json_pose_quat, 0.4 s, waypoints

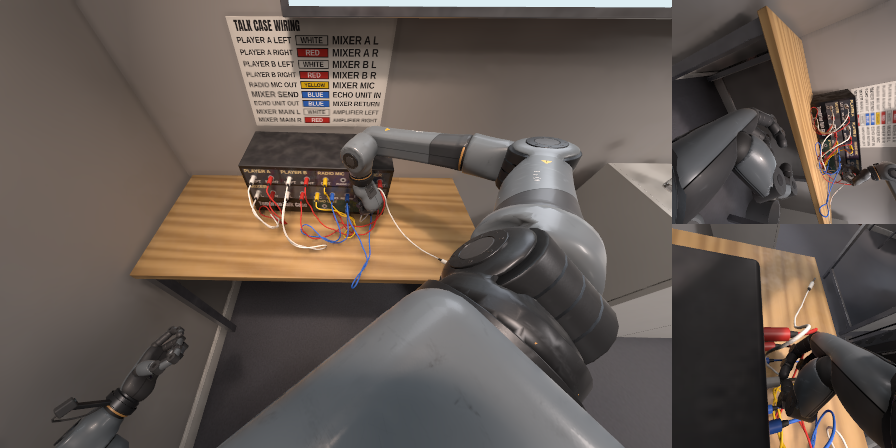R 472 -404 897, 46 1 -89, -86 -24 -45, 0, tips 15 39 107, 24 53 109, 6 45 63, -14 43 56. L 423 201 825, -11 -97 19, -85 19 49, 12, tips 17 -26 108, 26 -66 109, 6 -44 75, -13 -40 67. Base. Head -35 52. Camera 109 -41 1444, 50 -36 -79, -58 -82 0
{"right": {"position": [0.472, -0.404, 0.897], "rotation": [0.150, -0.768, 0.596, -0.181], "gripper": 0.000, "thumb": [0.015, 0.039, 0.107], "index": [0.024, 0.053, 0.109], "middle": [0.006, 0.045, 0.063], "ring": [-0.014, 0.043, 0.056]}, "left": {"position": [0.423, 0.201, 0.825], "rotation": [0.689, 0.530, -0.349, 0.350], "gripper": 0.012, "thumb": [0.017, -0.026, 0.108], "index": [0.026, -0.066, 0.109], "middle": [0.006, -0.044, 0.075], "ring": [-0.013, -0.040, 0.067]}, "base": [0.000, 0.000, 0.000], "head": [-0.616, 0.909]}

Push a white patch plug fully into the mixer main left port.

{"right": {"position": [0.482, -0.411, 0.896], "rotation": [0.151, -0.767, 0.595, -0.185], "thumb": [0.019, 0.050, 0.101], "index": [0.023, 0.042, 0.103], "ring": [-0.013, 0.043, 0.056]}, "left": {"position": [0.424, 0.200, 0.825], "rotation": [0.689, 0.532, -0.348, 0.348], "thumb": [0.017, -0.026, 0.107], "index": [0.026, -0.067, 0.109]}}
